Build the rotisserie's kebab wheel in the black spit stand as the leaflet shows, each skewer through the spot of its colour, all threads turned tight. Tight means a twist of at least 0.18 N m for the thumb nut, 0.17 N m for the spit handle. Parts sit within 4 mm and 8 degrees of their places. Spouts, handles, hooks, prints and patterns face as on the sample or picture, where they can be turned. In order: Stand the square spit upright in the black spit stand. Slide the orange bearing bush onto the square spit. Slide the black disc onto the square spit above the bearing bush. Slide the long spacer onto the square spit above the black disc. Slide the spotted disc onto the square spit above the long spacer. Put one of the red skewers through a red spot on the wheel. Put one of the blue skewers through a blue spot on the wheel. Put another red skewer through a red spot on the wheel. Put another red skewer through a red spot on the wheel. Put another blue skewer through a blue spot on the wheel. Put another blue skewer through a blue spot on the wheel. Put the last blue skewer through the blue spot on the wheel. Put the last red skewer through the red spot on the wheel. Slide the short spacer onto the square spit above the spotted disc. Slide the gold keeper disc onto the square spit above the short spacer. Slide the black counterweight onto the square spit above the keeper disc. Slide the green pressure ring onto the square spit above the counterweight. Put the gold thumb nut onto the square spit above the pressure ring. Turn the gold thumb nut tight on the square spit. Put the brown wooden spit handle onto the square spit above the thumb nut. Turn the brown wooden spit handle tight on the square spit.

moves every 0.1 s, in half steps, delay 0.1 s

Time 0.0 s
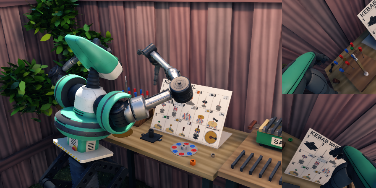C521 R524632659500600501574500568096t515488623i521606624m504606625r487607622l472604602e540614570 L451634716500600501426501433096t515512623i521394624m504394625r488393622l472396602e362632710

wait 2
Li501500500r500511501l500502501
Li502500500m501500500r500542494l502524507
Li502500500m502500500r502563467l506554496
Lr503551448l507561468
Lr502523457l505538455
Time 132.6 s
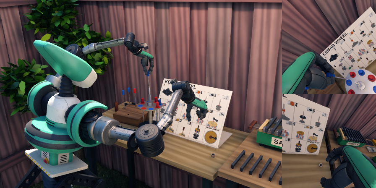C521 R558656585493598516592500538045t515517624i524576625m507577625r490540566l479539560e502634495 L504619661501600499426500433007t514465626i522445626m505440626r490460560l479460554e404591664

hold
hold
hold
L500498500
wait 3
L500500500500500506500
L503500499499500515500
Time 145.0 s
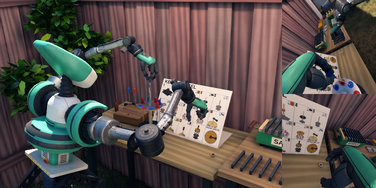C521 R558656585493598516592500538045t515517624i524576625m507577625r490540566l479539560e502634495 L505620633506600499410506542006t513463625i522444626m506439627r490460566l478461559e405599670

L498514499
L498510499
hold
L500500500
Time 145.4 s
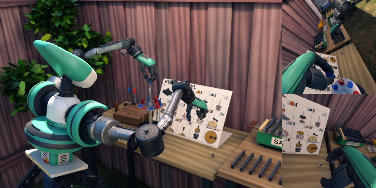C521 R558656585493598516592500538045t515517624i524576625m507577625r490540566l479539560e502634495 L505622633506600499410506542006t513463625i522444626m506439627r490460566l478461559e405600671

hold
L500504500
L500522500
L500546500e491508512
L498570499
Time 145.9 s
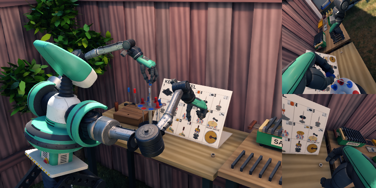C521 R558656585493598516592500538045t515517624i524576625m507577625r490540566l479539560e502634495 L505627633506600499410506542006t513463625i522444626m506439627r490460566l478461559e404601672

L497584501
L497592501
L500588500e498526516
L498570499
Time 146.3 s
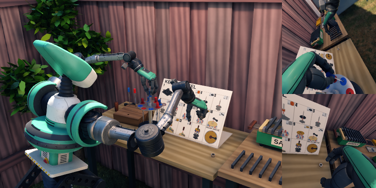C521 R558656585493598516592500538045t515517624i524576625m507577625r490540566l479539560e502634495 L505645634506600499410506542006t513463625i522444626m506439627r490460566l478461559e403607677

L498548499
L498530499
L500518500
L500514500
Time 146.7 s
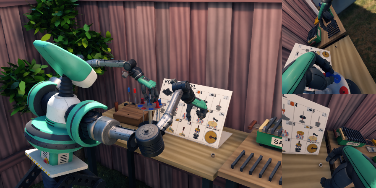C521 R558656585493598516592500538045t515517624i524576625m507577625r490540566l479539560e502634495 L504653633506600499410506542006t513463625i522444626m506439627r490460566l478461559e403610678

L498516499
hold
L500502500
hold
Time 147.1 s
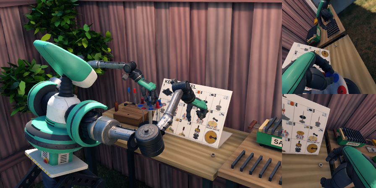C521 R558656585493598516592500538045t515517624i524576625m507577625r490540566l479539560e502634495 L504655633506600499410506542006t513463625i522444626m506439627r490460566l478461559e403611678

hold
L498516499
L498530499
L500524500
L500508500
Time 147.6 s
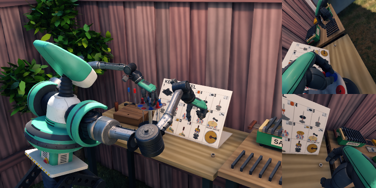C521 R558656585493598516592500538045t515517624i524576625m507577625r490540566l479539560e502634495 L504659633506600498410506542006t513463625i522444626m506439627r490460566l478461559e403612679

hold
hold
Lt501491497
L500500500t501496499i500503499m500503499
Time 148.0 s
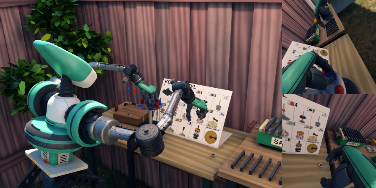C521 R558656585493598516592500538045t515517624i524576625m507577625r490540566l479539560e502634495 L504659633506600499410506542006t513463625i522444626m506439627r490460566l478461559e403612679

L500498500t500499500i500499500m500499500
Lt500501500
L500494500t500501500i499498500m500498500
L500474500t500502500i499498500m500498500e498486495
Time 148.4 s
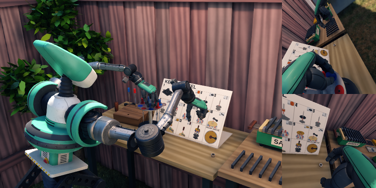C521 R558656585493598516592500538045t515517624i524576625m507577625r490540566l479539560e502634495 L504659633506600499410506542010t513465625i522443626m506437627r490460566l478461559e403612679

L499450502t500503500i500496500m500497500e497478492
L498432506500498500500t501508500i501491500m500493499e495476492
L495424513500496500500t502510500i501489500e491470490
L488414530500490500500i502492500m501497499e483470494
